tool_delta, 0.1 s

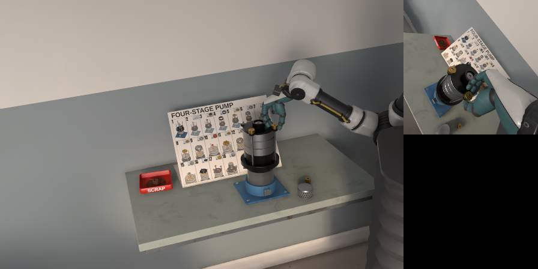R 195 601 1310, 0 100 1, -66 0 75, 27, tips 15 26 124, 23 67 125, 7 69 125, -10 40 64, -22 40 57. Base. Camera 880, -4 43 90, 100 9 0

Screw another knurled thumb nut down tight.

R500499500500501444499t500500500i500501500m500499500r500500502l500500502 B500500500
